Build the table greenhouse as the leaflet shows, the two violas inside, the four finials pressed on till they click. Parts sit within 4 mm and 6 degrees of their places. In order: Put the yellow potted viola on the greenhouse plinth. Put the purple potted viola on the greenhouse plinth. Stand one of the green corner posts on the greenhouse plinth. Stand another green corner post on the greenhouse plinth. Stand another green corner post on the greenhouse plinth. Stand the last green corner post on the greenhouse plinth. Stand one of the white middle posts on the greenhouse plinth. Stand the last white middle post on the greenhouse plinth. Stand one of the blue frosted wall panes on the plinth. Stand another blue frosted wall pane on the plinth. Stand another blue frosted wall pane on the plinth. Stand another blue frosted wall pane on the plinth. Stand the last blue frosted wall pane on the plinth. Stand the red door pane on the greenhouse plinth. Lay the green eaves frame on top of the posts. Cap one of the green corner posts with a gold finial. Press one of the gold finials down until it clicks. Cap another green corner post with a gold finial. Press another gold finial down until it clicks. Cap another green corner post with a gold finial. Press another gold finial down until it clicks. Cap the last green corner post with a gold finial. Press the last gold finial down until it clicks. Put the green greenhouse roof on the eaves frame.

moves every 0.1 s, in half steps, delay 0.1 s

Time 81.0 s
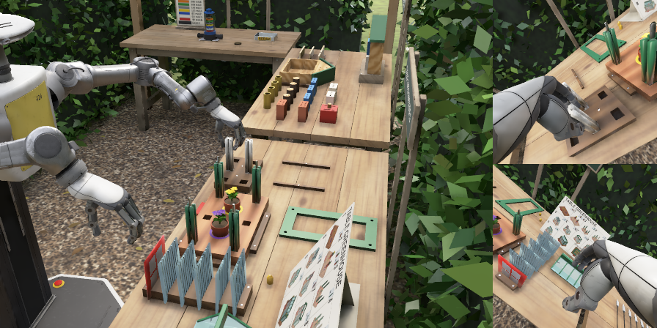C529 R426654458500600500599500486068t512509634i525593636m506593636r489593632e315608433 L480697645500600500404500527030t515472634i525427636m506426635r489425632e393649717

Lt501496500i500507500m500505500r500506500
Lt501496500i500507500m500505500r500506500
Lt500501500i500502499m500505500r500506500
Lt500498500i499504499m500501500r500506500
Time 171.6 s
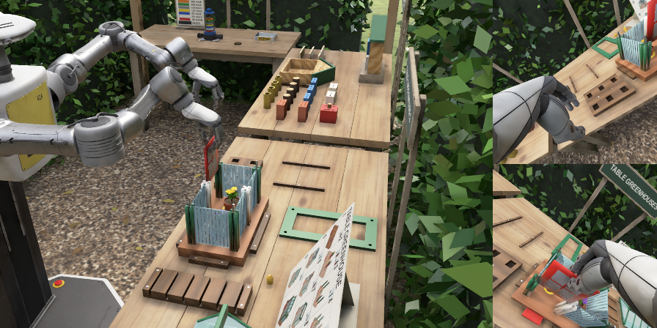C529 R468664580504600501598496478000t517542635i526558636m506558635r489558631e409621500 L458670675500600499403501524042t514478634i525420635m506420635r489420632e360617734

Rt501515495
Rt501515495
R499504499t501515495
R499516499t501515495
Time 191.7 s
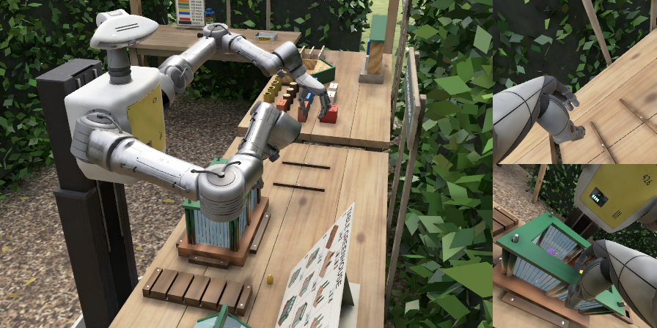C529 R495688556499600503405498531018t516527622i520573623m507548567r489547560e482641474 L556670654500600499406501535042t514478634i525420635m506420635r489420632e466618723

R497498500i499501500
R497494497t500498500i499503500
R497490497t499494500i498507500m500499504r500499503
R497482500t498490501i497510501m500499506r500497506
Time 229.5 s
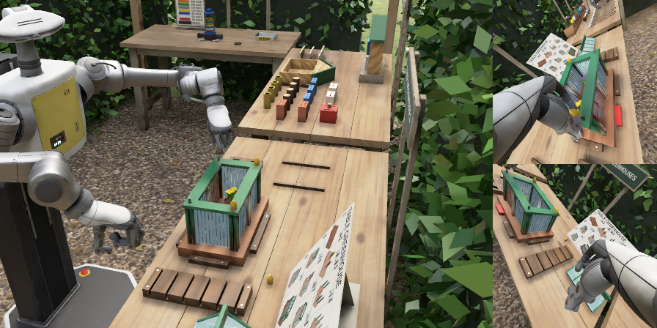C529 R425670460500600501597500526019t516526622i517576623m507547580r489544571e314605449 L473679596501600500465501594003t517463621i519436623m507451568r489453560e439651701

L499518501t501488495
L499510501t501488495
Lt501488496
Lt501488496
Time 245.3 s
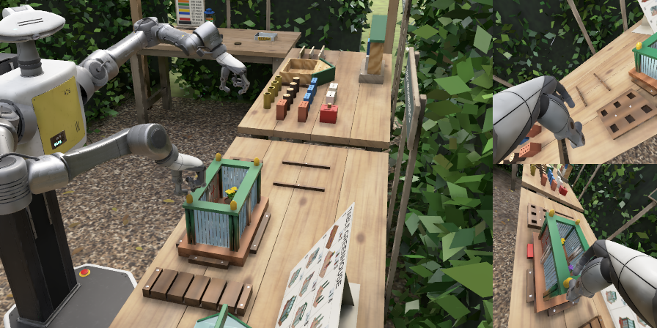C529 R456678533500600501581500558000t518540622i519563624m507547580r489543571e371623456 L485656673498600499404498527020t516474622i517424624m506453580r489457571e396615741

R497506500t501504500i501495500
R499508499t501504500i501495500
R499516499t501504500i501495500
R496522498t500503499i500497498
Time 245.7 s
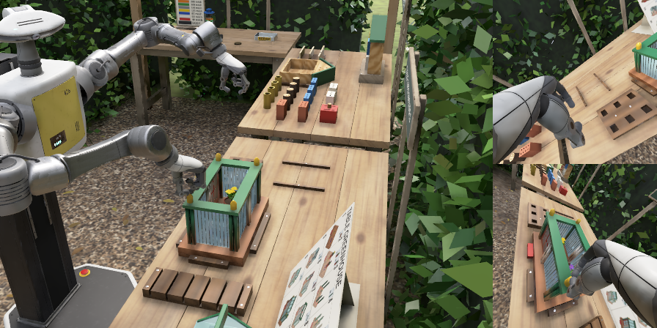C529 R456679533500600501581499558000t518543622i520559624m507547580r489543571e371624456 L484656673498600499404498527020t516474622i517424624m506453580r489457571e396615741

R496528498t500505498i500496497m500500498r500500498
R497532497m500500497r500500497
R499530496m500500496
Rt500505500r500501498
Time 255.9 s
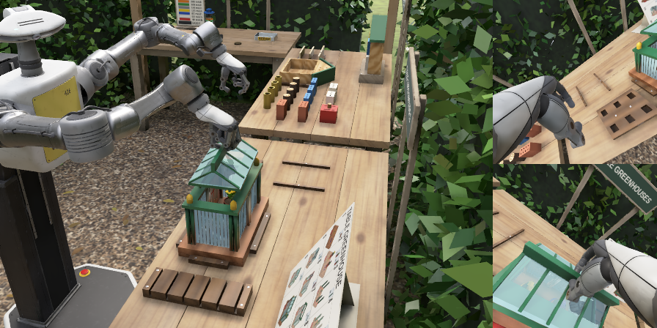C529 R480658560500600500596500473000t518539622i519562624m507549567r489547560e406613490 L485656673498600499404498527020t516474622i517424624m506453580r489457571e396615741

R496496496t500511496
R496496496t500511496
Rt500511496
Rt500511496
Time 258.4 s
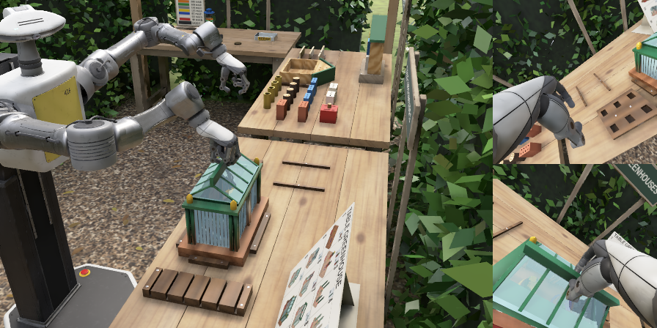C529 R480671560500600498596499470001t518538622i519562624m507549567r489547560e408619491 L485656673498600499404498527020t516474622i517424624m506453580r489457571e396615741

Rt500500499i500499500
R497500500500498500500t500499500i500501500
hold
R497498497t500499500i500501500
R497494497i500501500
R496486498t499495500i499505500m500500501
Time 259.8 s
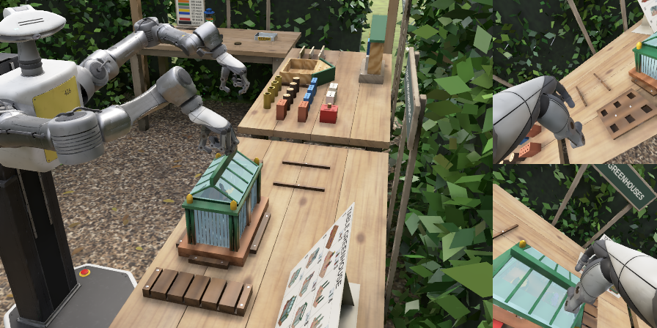C529 R474656548501600498596499471027t515520623i517581624m507547580r489544571e399610481 L485656673498600499404498527020t516474622i517424624m506453580r489457571e396615741

R443474401t498492506i499508506
R443474401t499496503i500504504
R443476401e411486434
R442476399501502501500e405484440
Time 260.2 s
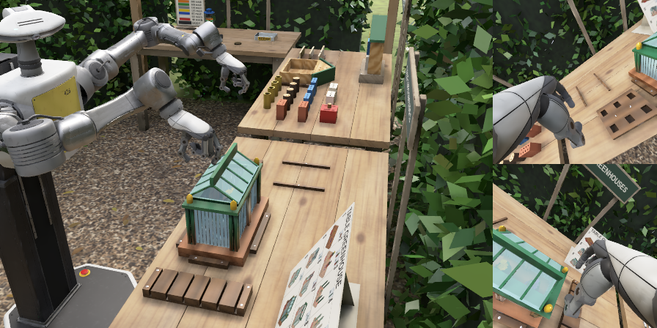C529 R463651528501600498596499471038t513513628i516588630m507547580r489544571e382608465 L485656673498600499404498527020t516474622i517424624m506453580r489457571e396615741

R442476399e402486445
R442478399e401490452
R443476398
R443478401
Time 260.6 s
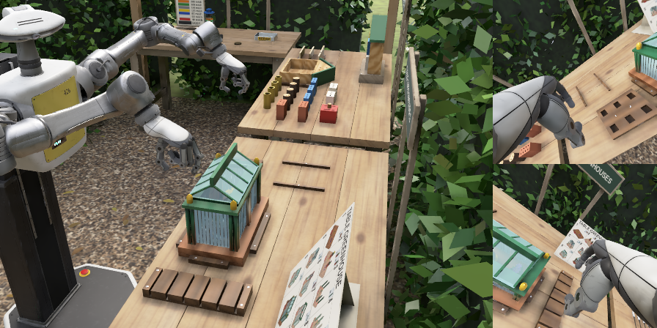C529 R453647510500600499596499471038t513513628i516588630m507547580r489544571e366606457 L485656673498600499404498527020t516474622i517424624m506453580r489457571e396614741

R443478401
R443480401
R442480399
R442480399501500501500
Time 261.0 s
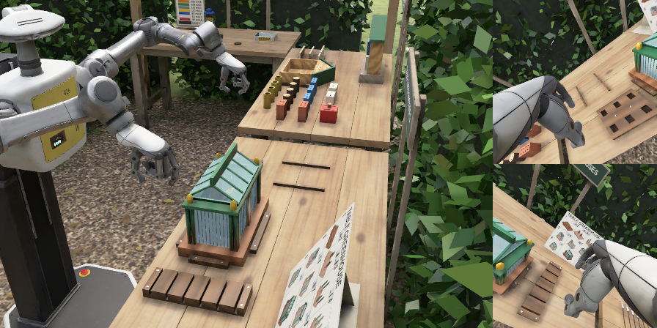C529 R442643490500600499596500471038t513513628i516588630m507547580r489544571e344604450 L485656673498600499404498527020t516474622i517424624m506453580r489457571e396615741

R442482399
R446484404
R449488411
R460492429
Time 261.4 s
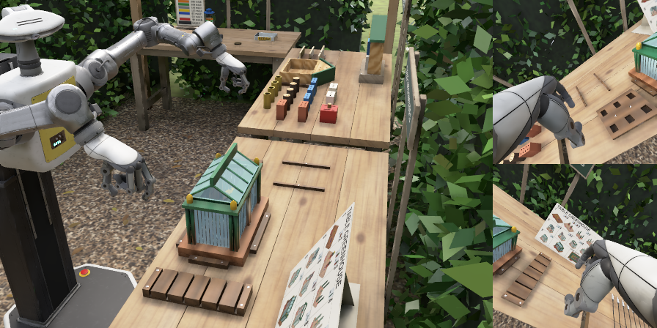C529 R431640469500600500596500471038t513513628i516588630m507547580r489544571e324602449 L484656673498600499404498527020t516474622i517424624m506453580r489457571e396615741

R471496450
R484500474500502500500
R492500491
hold
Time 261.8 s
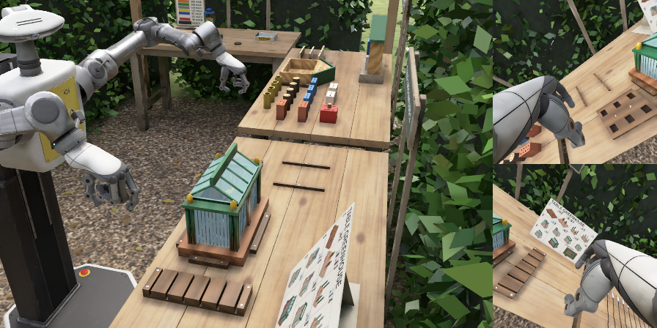C529 R426639460500600500595500470038t513513628i516588630m507547580r489544571e314601451 L485656673498600500404498527020t516474622i517424624m506453580r489457571e396615741

hold
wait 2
R500498503
hold
hold
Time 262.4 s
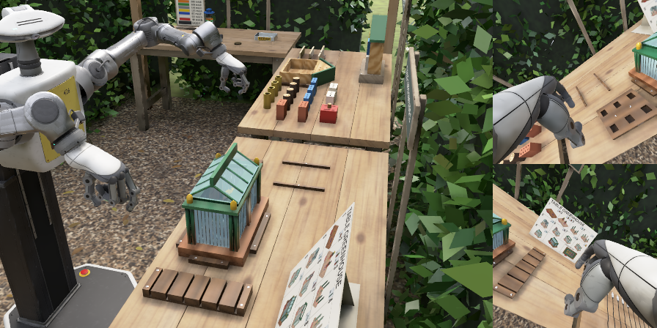C529 R426639460500600500595500470038t513513628i516588630m507547580r489544571e315601450 L484656673498600500404498527020t516474622i517424624m506453580r489457571e396615741

hold
hold
hold
hold
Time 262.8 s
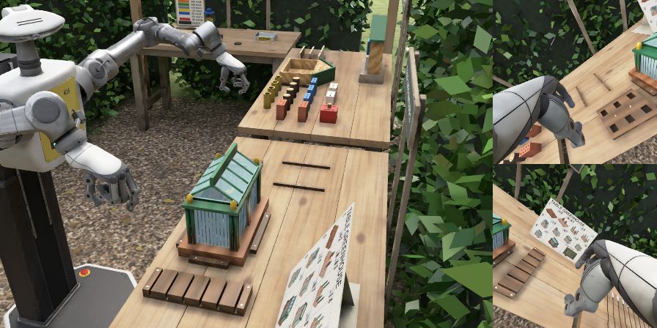C529 R426639460500600500595500470038t513513628i516588630m507547580r489544571e315601450 L484656673498600499404498527020t516474622i517424624m506453580r489457571e396615741

hold
hold
hold
hold
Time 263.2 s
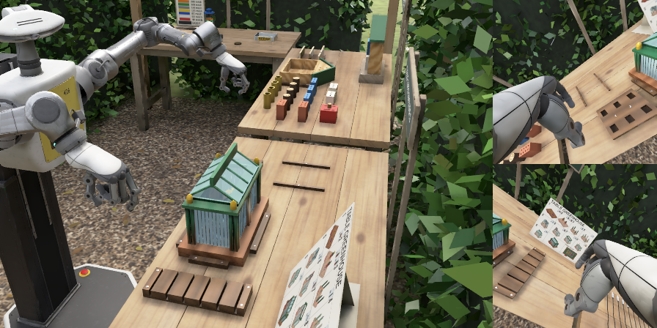C529 R426639460500600500595500470038t513513628i516588630m507547580r489544571e315601450 L485656673498600500404498527020t516474622i517424624m506453580r489457571e396615741

done
